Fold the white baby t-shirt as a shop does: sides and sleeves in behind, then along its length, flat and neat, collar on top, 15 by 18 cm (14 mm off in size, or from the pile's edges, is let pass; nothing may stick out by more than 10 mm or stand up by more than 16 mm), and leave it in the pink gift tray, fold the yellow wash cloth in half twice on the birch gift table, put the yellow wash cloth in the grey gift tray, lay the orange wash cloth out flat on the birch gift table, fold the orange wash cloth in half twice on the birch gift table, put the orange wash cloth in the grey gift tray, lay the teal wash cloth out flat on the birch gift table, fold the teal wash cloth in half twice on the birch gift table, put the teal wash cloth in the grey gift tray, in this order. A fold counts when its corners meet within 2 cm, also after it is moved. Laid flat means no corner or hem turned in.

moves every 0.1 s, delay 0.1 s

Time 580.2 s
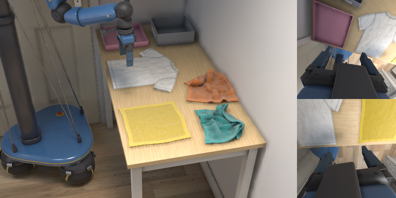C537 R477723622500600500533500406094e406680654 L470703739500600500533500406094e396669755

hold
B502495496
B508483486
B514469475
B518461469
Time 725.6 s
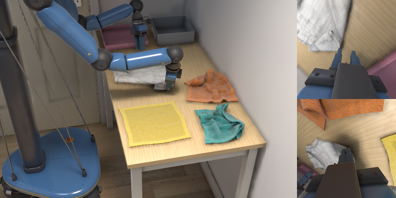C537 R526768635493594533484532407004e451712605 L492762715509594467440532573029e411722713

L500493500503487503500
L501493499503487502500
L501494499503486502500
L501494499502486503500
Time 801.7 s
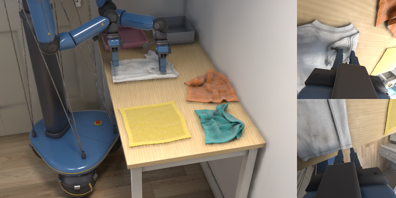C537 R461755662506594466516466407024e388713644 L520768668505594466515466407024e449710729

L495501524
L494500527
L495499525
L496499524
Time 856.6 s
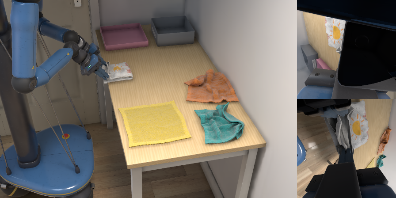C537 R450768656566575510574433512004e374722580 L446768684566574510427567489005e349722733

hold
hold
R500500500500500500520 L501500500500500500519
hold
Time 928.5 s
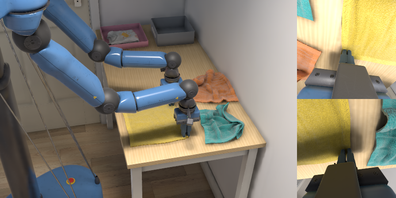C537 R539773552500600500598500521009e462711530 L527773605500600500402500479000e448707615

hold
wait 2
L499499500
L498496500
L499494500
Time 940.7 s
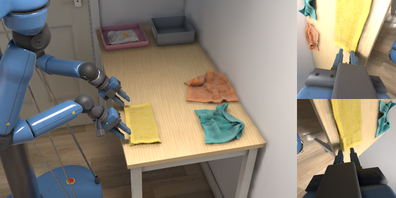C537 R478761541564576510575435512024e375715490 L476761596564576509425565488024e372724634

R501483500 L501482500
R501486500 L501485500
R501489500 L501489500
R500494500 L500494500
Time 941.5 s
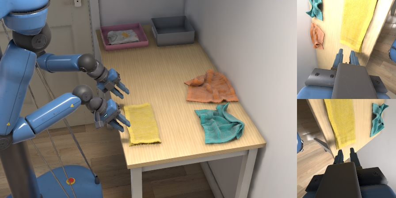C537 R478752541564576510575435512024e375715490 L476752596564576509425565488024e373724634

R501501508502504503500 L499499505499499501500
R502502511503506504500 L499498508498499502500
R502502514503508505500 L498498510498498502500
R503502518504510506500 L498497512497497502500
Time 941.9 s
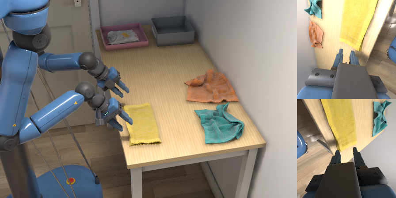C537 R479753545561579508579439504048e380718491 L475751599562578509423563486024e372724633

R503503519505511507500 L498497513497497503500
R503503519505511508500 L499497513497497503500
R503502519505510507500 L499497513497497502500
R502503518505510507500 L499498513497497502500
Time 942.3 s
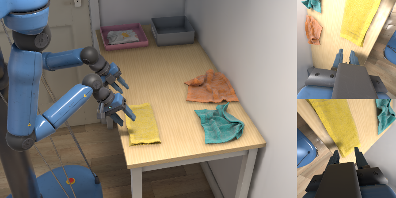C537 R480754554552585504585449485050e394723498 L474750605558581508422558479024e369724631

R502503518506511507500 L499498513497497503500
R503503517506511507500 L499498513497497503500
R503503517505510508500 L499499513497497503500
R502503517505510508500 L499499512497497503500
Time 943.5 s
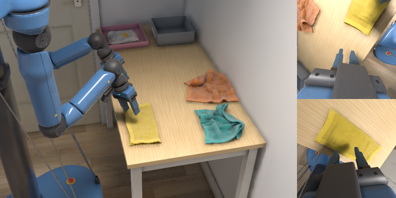C537 R483758575527596504574482435050e415727519 L474749622546589502419543460024e372725622

R502502514501513505500 L500500512497497503500
R502502514501513505500 L501500512497498502500
R502502514501513505500 L501500511496498502500
R502502514501513505500 L501500511496498503500
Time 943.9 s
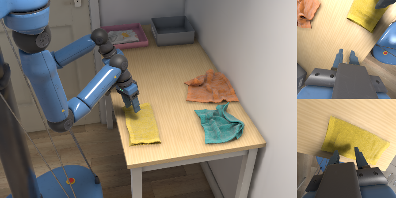C537 R484759581521598500562487423050e420726524 L475749626544590499419539456024e375726620

R502502513502512505500 L502501512496499503500
R502502512502512505500 L503501512496500503500
R502503512501513505500 L504501511496499503500
R502503511501513505500 L504501511495499503500
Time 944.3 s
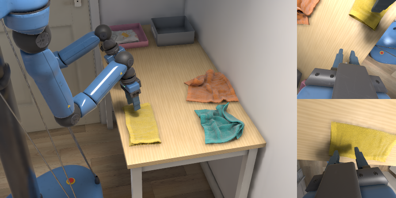C537 R485760587513599499547493412050e425725530 L476749631539592494418532453024e380726619

R501504510501513505500 L504501512495499503500
R501504509501513505500 L505501512496499503500
R500505508501513505500 L505502511496499503500
R500506507502512505500 L506502511495500503500
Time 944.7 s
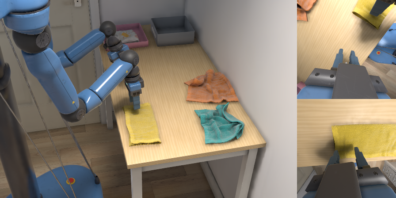C537 R486762591505600499528497404050e429723535 L478750636535593488417525449024e387727620

R500508505501511504500 L506502511496500503500
R499514504501507503500 L505502510496499502500
R499519503 L505502509496499502500
R499519502 L504501507
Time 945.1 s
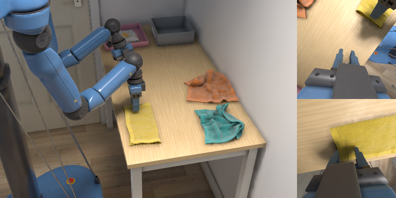C537 R486768593499600500515500401050e431723536 L481751641531593481417517447024e395727623

R500516501 L503500505499500501500
R500509500 L501500502499500501500
hold
hold
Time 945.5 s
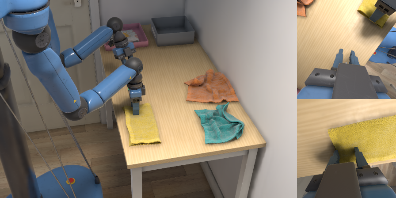C537 R485772594500600500515500401050e431723536 L481751643530593480417515447024e397727624

hold
R500503500500500500497
hold
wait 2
R500503500500500500497
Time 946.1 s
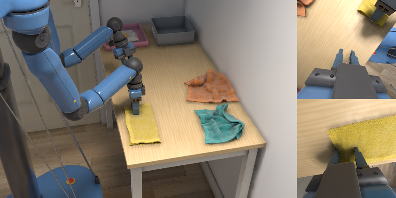C537 R486772594500600500515500401048e431723536 L481751643530593480417515447024e396727624

hold
R499503499500500500497
hold
R500503500500499500497
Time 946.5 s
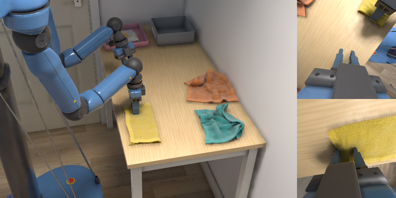C537 R486772594500600500515500401042e431723536 L481751643530593480417515447024e396727624

hold
R499503499500500500497
hold
R500503500500500501497
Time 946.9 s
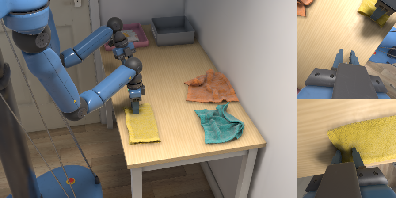C537 R486772594501600500515500401037e431723536 L481751643530593480417515447024e397727624

hold
R499503499500500500497
hold
R500503500500500500497
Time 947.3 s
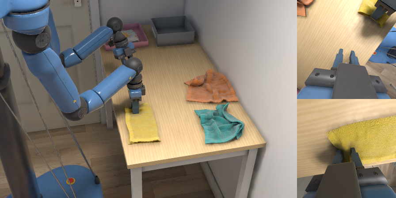C537 R486772594500600500515500401031e431723536 L481751643530593480417515447024e397727624

hold
R499503499500500500497
hold
R500503500500499501497
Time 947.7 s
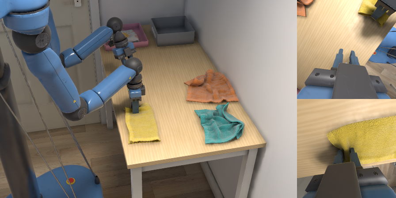C537 R486772594501600500515500401026e431723536 L481751643530593480417515447024e397727624

hold
R499503499500500500497
hold
R500503500499500500497
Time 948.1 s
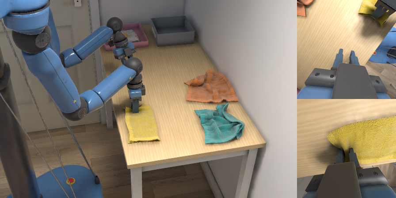C537 R486772594500600500515500401021e431723536 L481751643530593480417515447024e397727624

hold
R499503500500500500497
hold
hold
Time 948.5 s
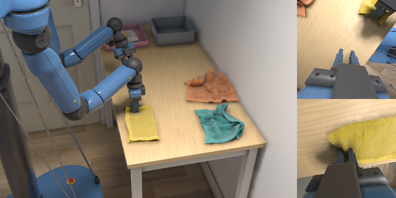C537 R486772594500600500515500401017e431723536 L481751643530593480417515447024e397727624

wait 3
R500498497502500501497
R500494494503500501500
R501491492504500501497
R501488492505500501500
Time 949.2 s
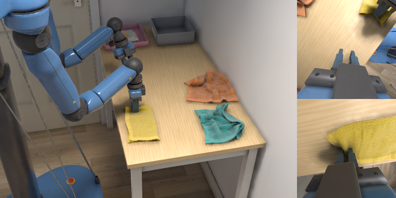C537 R486771593500600502515502401016e430723535 L481751643530593480417515447024e397727624

R501486491505500501497
R502486490505500501500
R501486489506500501497
R501485488506500501500
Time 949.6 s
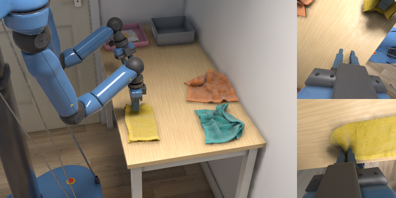C537 R486765588498599511515511402012e428725530 L481751643530593480417515447024e397727624

R502485487506500501500 L500500500
R502486487506500501497
R502486486507500501500
R502486485507501501500
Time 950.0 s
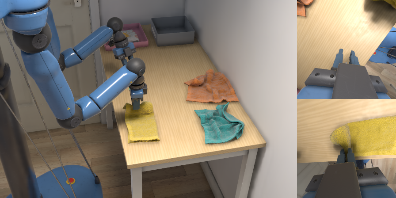C537 R487759583497598520515520403011e427725527 L481751643530593480417515447024e397727624

R502489484507501501500
R502491484507500501500
R502494484507500501500
R502497483507500501500
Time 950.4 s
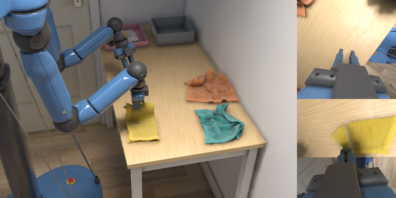C537 R488754576496595530514531406011e425726523 L481751643530593480417515447024e397727624

R503501483507500501500
R503504484507500502500
R502507484507501502500
R502508485507501501500
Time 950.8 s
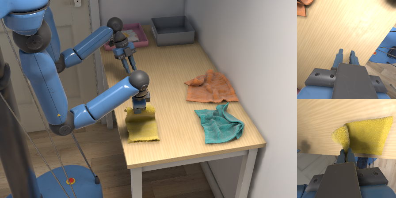C537 R489754569494591541513541410011e422727519 L481751643530593480417515447024e397727624

R502510486507500501500
R502511486506500501500
R502511487506500500500
R501512488506500500500
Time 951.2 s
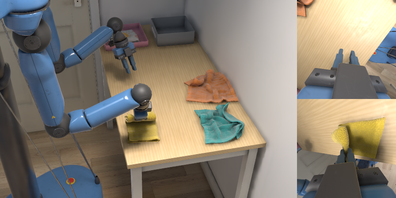C537 R490758563493586550512551415011e418727517 L481751643530593480417515447024e397727624

R501512489506501501500
R501511490506501501500
R501510491505500501500
R501510491504500501500
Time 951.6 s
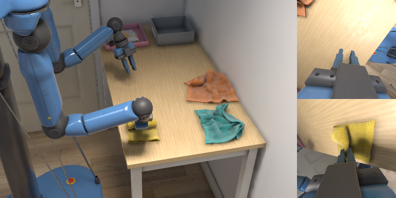C537 R490764557492580559510560420011e416727516 L481751643530593480417515447024e397727624

R501509493504500500500
R501508494504500500500
R500505497
hold
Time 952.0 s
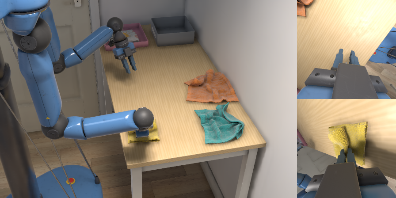C537 R491767554492577563510564424011e416727516 L481751643530593480417515447024e397727624

R500500500
hold
R500500500500500500523
hold
hold
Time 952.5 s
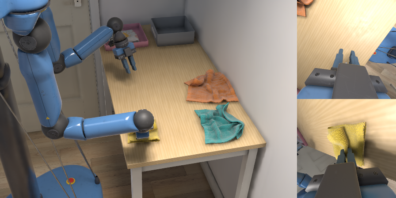C537 R491768554492576564510564424011e416727516 L481751643530593480417515447024e397727624

hold
hold
hold
hold
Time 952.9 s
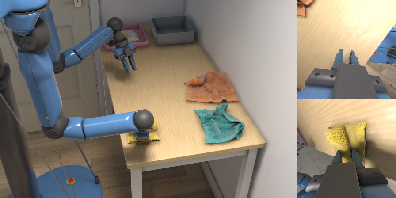C537 R491768554492576564510564424034e416727516 L481751643530593480417515447024e397727624

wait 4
R500497497
R501494494
R502492490
R502491487
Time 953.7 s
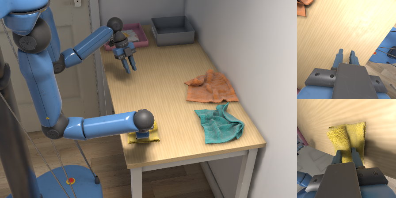C537 R491766552492577564510564424034e416727516 L481751643530593480417515447024e397727624

R502488484
R502485485
R502482490
R501480495
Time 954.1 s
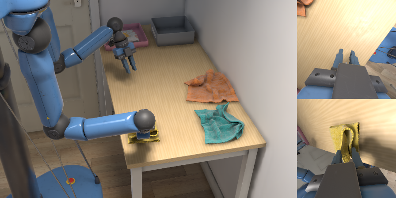C537 R492760546492576564510564424034e418727515 L481751643530593480417515447024e397727624

R500481498
R500483500
R500486501
R500489501
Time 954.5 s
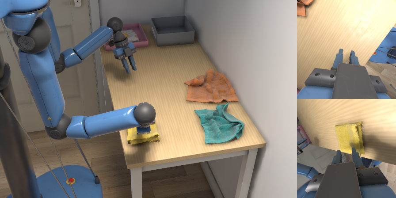C537 R492752545492577564510564424034e419727515 L481751643530593480417515447024e397727624

R500494500
R500498500
hold
hold
R500501499499500500497 L501500496500497501497
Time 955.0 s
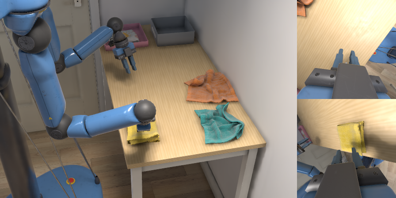C537 R492750545492577564510564424034e420727515 L481751643530593480417515447024e397727624

R500502497497500499500 L502500491500494502500
R501503495495500497500 L502500486500492502500
R501503493494500496497 L503501482500490503500
R501504492494500496500 L503501479500488504497
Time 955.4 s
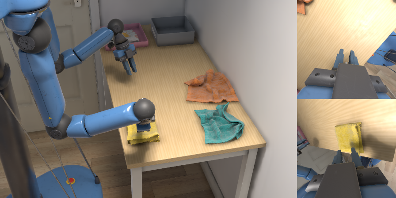C537 R492751544494580560512560421028e420727515 L482751638529594483422513439021e396727623

R501506492493500495497 L504502477500486505500
R500506492493500495500 L504503476499486505497
R500506492493500495497 L503503475499486505500
R500506493493500495500 L503503475500486505497
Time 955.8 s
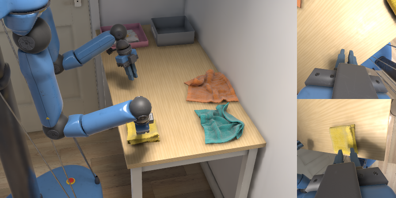C537 R493754540500586551516550415022e417727515 L484753628525596488436508424015e396727622

R500506493492500495497 L503504475500486504500
R500506493492500495500 L503504475499486504497
R500506493493500495497 L502505474499486505500
R500506494493500495500 L502505474500486505500
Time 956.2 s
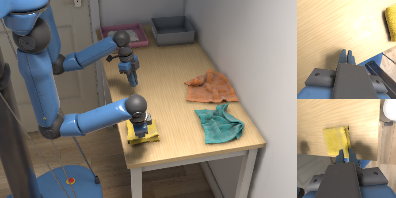C537 R493756537506591541519539410016e413727516 L485754617520598493453504412007e399727622

R499507495492500496497 L503505474500486505500
R499507495492499497500 L502506475499486504500
R499507495492499498497 L502506475499486504500
R498507495492499499500 L501508474500486504503
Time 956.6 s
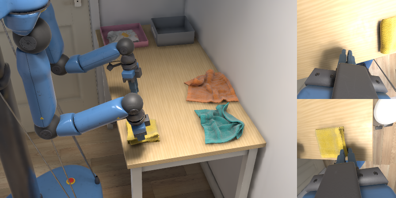C537 R492760535511595530522527406009e410727516 L486757605514599497473501404007e403726620

R497508495491499500497 L500509473500486503503
R496508494491499499500 L500510473499486503503
R496507495491499499505 L500512473499486503503
R496507496492499499500 L499512475500486503503
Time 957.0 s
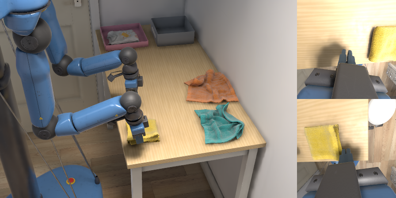C537 R491763532512598517524514404003e408727515 L486761594509600500494500400009e407726617

R497507497493499499500 L499510478500488503497
R497505497495499499500 L499508483499491502500
R498503498496500500500 L499506487499494501500
R499502499 L499503493500497501500
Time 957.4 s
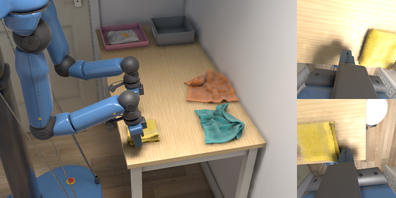C537 R490766531513599508525504403005e406727515 L486766585506600501511500401004e410725614

hold
hold
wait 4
L500499501
hold
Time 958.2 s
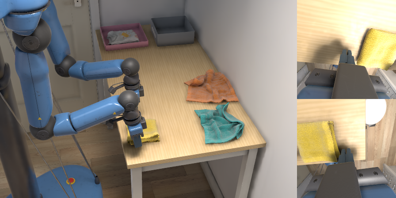C537 R490766531512599507525503403005e406727515 L485766584505600501512500401004e411725613

hold
hold
R499501501 L498501497
R498504501 L497503495
R497506501 L496504493
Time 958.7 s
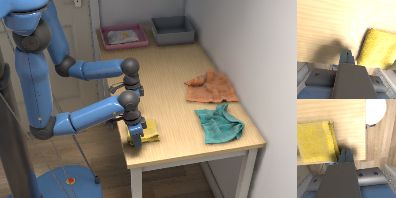C537 R490766531512599507525503403005e406727515 L485766583505600501512500401004e410725613

R496507501 L496505492
R496508501 L496507490
R497508502 L496508489
R498507502 L497508490
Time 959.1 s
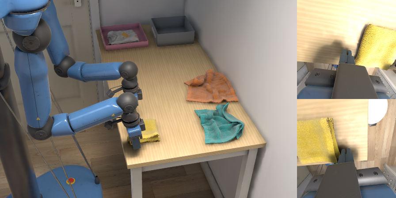C537 R488770532512599507525503403005e404727514 L484769580505600501512501401004e410725613

R499506502 L498507491
R499504502 L499506493
R499502501 L500504495
R500501501 L500502497
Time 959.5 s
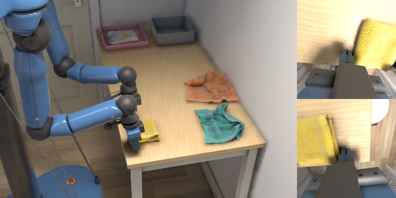C537 R487772532512599507525503403005e403727514 L482772576505600501512501401004e410725612

R500500502
R499499504
R499499504
R499500505
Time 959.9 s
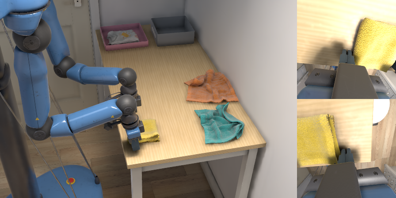C537 R487773533512599507525503403005e403727514 L483773575505600501512500401004e410725612

R499500505
R498500505
R498499506
R499499505
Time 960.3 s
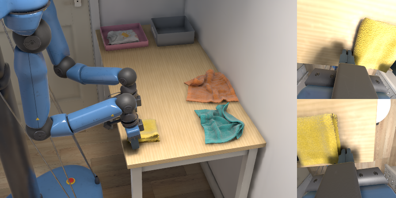C537 R487773535512599506525503403005e403727513 L482773575505600501512500401004e410725612

R499500504
R499500504
R499500503
hold
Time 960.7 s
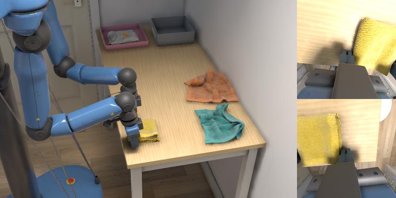C537 R486773537512599506525503403005e403727513 L482773575505600501512500401004e410725612

hold
R501499496 L499498503
R502498493 L499497506
R503496491 L499494507
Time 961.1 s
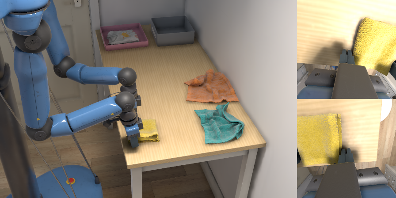C537 R486772537512599507525503403005e403727513 L482772576505600501512500401004e409725612

R504493489 L499491506
R505490489 L500487505
R505489491 L501484503
R505490494 L501485502
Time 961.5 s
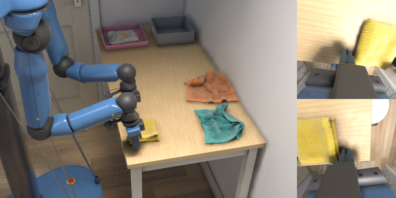C537 R488770533512599507525504403005e404727514 L482769578505600501512500401004e409725613

R503492496 L501488501
R501495499
R501498500 L500498500
hold
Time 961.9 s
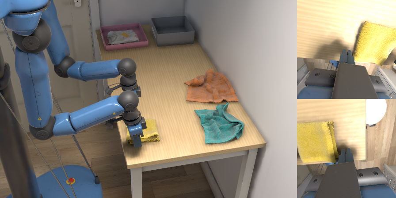C537 R489766531512599507525504403005e405727515 L483764579505600501512500401004e410725612

R500500500
L501500500
R498499500500498499500 L502499500500502500500
R497499499499495499500 L504497501500505500500
